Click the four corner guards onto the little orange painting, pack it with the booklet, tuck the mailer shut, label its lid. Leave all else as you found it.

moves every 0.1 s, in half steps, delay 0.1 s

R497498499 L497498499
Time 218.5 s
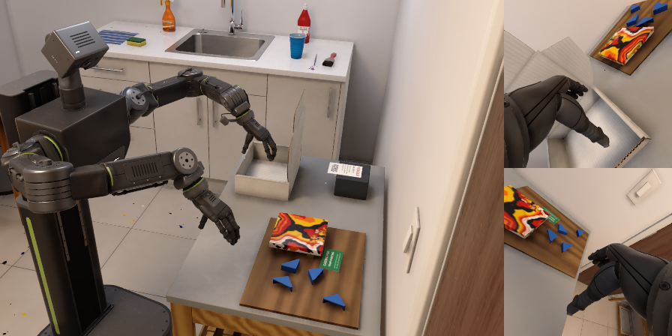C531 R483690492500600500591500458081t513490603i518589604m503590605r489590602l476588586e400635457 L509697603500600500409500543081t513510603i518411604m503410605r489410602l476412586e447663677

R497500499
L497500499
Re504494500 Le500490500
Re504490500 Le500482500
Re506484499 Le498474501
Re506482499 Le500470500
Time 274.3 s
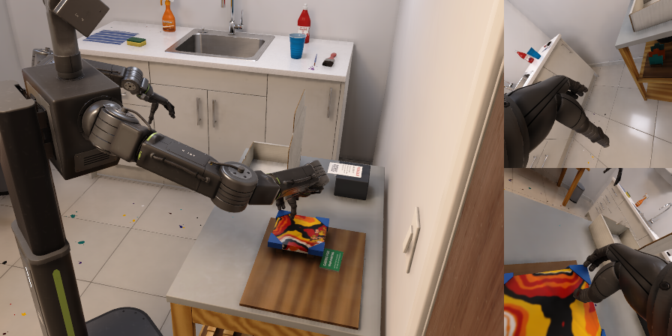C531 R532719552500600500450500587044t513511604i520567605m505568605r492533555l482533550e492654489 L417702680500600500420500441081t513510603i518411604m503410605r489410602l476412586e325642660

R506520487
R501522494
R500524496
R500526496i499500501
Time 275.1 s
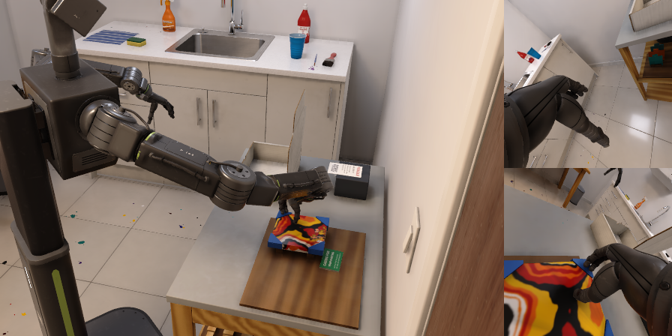C531 R533720551499600502449498586043t513511604i520566605m505567604r492533555l482533550e492656491 L417702680500600500420500441081t513510603i518411604m503410605r489410602l476412586e325642660

hold
R504512493t500495500i499509501m500506502
R507500488t500489500i498517500m500514501
R513482480495510497500i498518500m500516501
R515468472497520498500i498517498m500514500
R518464464498542499500i500504499m500510500
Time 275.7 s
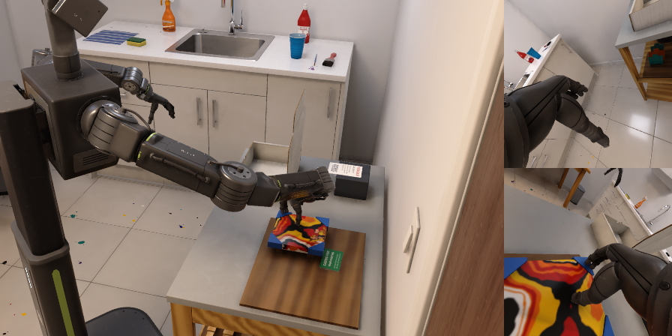C531 R535719549500600501451499587067t513502604i519582605m505580606r492533555l482533550e492654488 L418702680500600500420500441081t513510603i518411604m503410605r489410602l476412586e325642660

R520470453498560499500i501496500m500499500
R523486448500576500500i501494501m500495500
R528496447500584500500i501495501m500494500
R531502446501588498500
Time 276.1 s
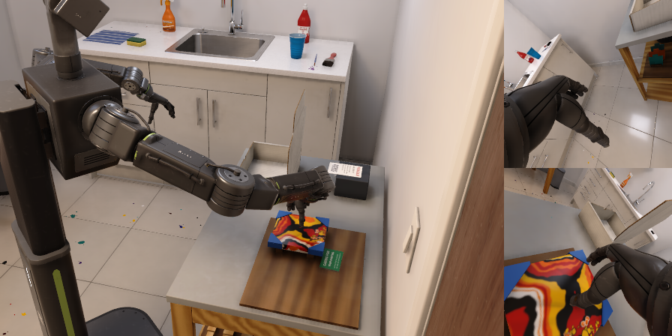C531 R539715542500600499482501598068t513500604i519580605m505581605r492533555l482533550e488651476 L417702680500600500420500441081t513510603i518411604m503410605r489410602l476412586e325642660

R531504446501590498500e475468437
R528502447501590498500
R527502446503590499500
R527502446503588499500
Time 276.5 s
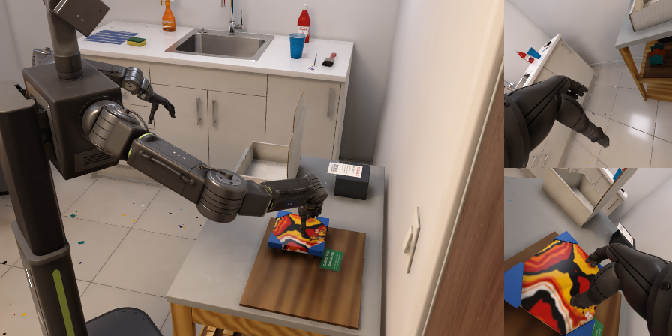C531 R544716533500600499531501595066t513500604i520578605m505579605r492533555l482533550e484646466 L418702680500600500420500441081t513510603i518411604m503410605r489410602l476412586e325642660

R528502447503588499500
R528502447503588499500
R528502447501590498500
R528502447501590498500
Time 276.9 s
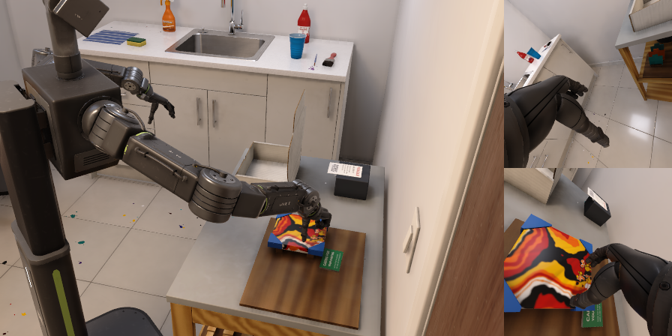C531 R548717526500600499568501573066t513500604i520578605m505579605r492533555l482533550e482643463 L417702680500600500420500441081t513510603i518411604m503410605r489410602l476412586e325642660

R530502448501592498500
R531502446501592498500
R531502446499592497500
R530502448499590497500
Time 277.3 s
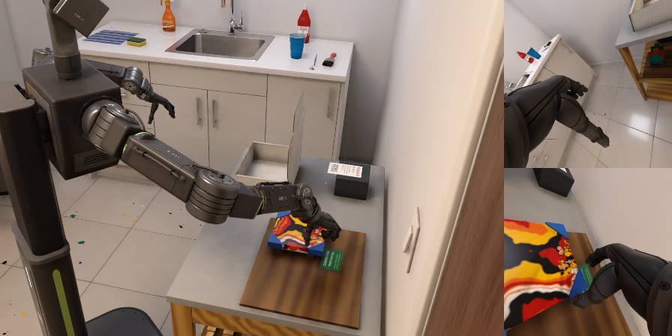C531 R553717516499600500596500526066t513500604i520578605m505579605r492533555l482533550e482643462 L417702680500600500420500441081t513510603i518411604m503410605r489410602l476412586e325642660

R529502450498584499500
R521502459498568499500
R515502469498550499500
R507502481498530499500
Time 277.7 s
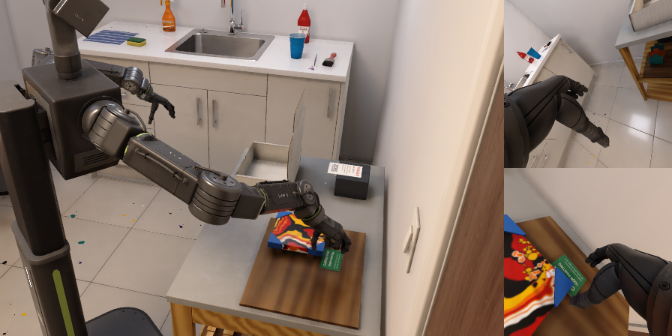C531 R558718509500600500599500483066t513500604i520578605m505579605r492533555l482533550e483646464 L418702680500600500420500441081t513510603i518411604m503410605r489410602l476412586e325642660

R502500489500516500500
hold
R499498497500504500500
hold
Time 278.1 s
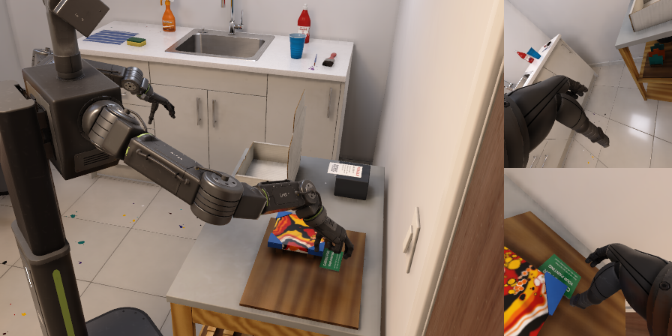C531 R559718507500600500597500474066t513500604i520578605m505579605r492533555l482533550e483646465 L418702680500600500420500441081t513510603i518411604m503410605r489410602l476412586e325642660

hold
hold
R498506499
R498514499
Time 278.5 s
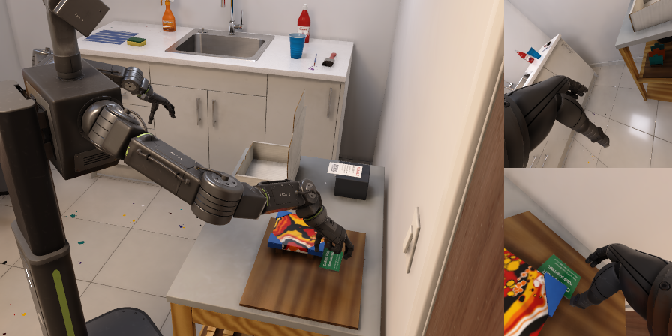C531 R559718507500600500596500473066t513500604i520578605m505579605r492533555l482533550e483646465 L418702680500600500420500441081t513510603i518411604m503410605r489410602l476412586e325642660

R498530499499498502500e508506514
R498542499
R499550497500496500500
R499552497
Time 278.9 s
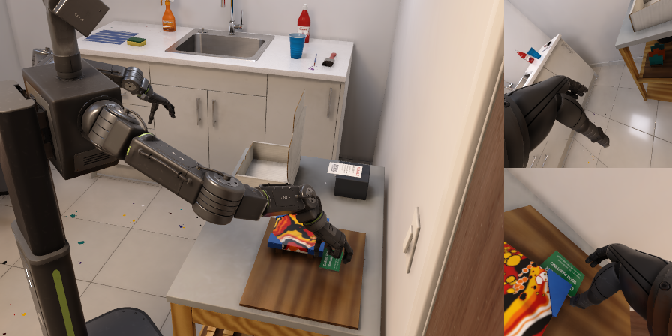C531 R559724507500600500597500474066t513500604i520578605m505579605r492533555l482533550e484648467 L418702680500600500420500441081t513510603i518411604m503410605r489410602l476412586e325642660

R499544497
R498532499500498500500
hold
hold
